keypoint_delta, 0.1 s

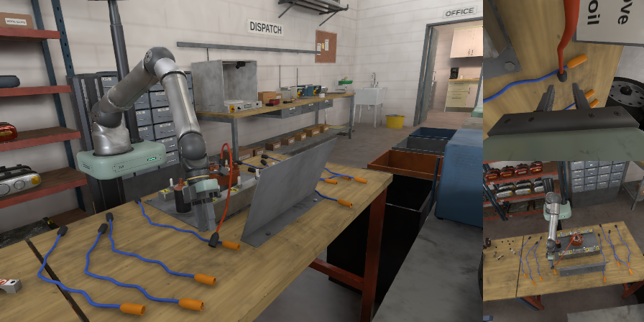R -112 385 680, 16 90 -40, 69 -39 -61, 35. Base. Camera 444, -1 29 96, 100 5 0

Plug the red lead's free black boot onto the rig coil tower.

R500501502500500498500500498
